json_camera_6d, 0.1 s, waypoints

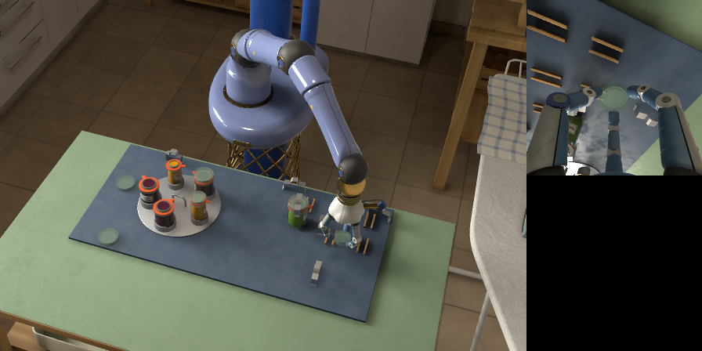R 213 161 1893, -2 70 71, -45 63 -63, 40, tips 0 -28 146, 25 15 146, -24 13 146. Base. Camera 1537, 3 -70 -72
{"arm": {"position": [0.213, 0.161, 1.893], "rotation": [0.891, 0.337, -0.305, -0.454, 0.629, -0.631], "gripper": 0.040, "thumb": [0.000, -0.028, 0.146], "index": [0.025, 0.015, 0.146], "middle": [-0.024, 0.013, 0.146]}, "base": [0.000, 0.000, 0.000]}

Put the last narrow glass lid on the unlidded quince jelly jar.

{"arm": {"position": [0.198, 0.138, 1.880], "rotation": [0.891, 0.339, -0.303, -0.454, 0.630, -0.629], "gripper": 0.026, "thumb": [0.000, -0.018, 0.143], "index": [0.012, 0.007, 0.141], "middle": [-0.013, 0.007, 0.141]}, "base": [0.000, 0.000, 0.000]}
